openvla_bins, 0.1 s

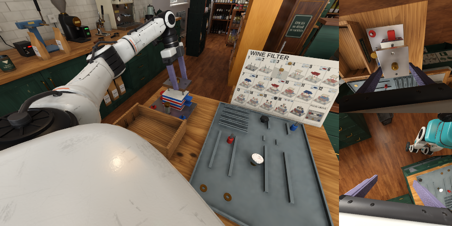R 482 232 -134, 0 75 66, -59 -54 61, 128. L 53 -149 683, 26 81 53, 46 -59 67, 94. Base. Head 54 41. Camera 505, 0 -75 -66

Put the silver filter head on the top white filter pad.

128 128 128 128 128 128 255 127 128 129 128 128 128 167 128 128 128 128 128
